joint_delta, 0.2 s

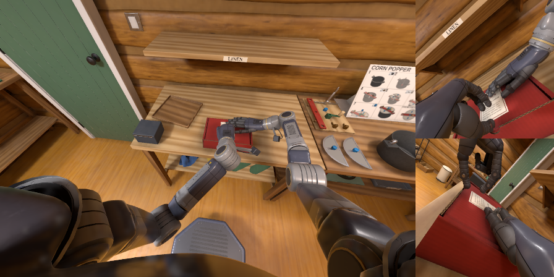R joints 13 54 -16 25 72 -82 -100, 615 -114 21, 6 36 -93, 12 92 36, 32, tips 56 104 74, 27 145 93, 5 157 97, -17 148 94, -40 123 85. L joints -43 17 1 93 -45 -64 49, 529 -32 101, 44 -1 -90, -89 -7 -44, 21, tips 15 -28 125, 24 -64 126, 7 -64 125, -10 -41 64, -21 -40 58. Torso joints 583. Base. Head 8 53. Camera 105 9 636, 59 8 -80, 14 -99 0

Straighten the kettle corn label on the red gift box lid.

R496504492493488508512485t500500500i499498503m498490510r497495506l500500500 L501504501498503498496498t500498500i500500500m500501500r500500502l500500501 B500500500 E499500
